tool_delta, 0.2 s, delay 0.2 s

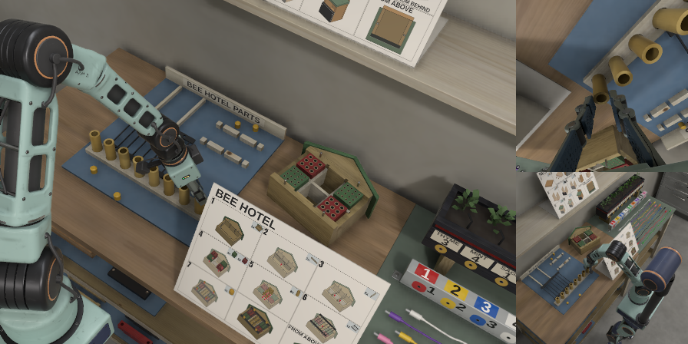R -42 1100 809, 30 94 14, -42 0 91, 26. Base. Camera 1201, 7 78 63, 100 -9 0

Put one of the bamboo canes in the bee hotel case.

R483499463500500500492 B500500500
